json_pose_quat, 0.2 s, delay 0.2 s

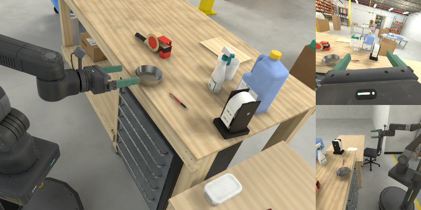R 427 165 605, 73 68 -7, 67 -69 28, 110. Camera 617 -470 1097, -8 73 -67, 96 24 15
{"arm": {"position": [0.427, 0.165, 0.605], "rotation": [0.160, -0.636, -0.361, -0.663], "gripper": 0.110}}

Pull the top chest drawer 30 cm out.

{"arm": {"position": [0.428, 0.174, 0.594], "rotation": [0.156, -0.637, -0.376, -0.654], "gripper": 0.070}}
